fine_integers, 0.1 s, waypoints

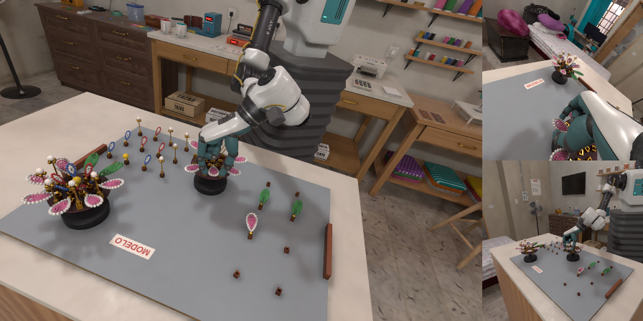R 451 -481 116, 15 -7 -99, -27 -96 3, 13, tips 15 26 124, 15 64 126, 6 44 71, -10 41 63, -21 39 57. Base. Camera 852 -617 475, -71 36 -60, 33 93 16
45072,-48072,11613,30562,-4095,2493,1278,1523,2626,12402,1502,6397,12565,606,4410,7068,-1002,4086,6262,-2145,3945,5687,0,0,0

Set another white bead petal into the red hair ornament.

45084,-48021,11588,30574,-4198,2552,0,1482,2978,12351,1511,6076,12492,597,4398,7044,-1014,4102,6249,-2094,3936,5740,-14,-33,0
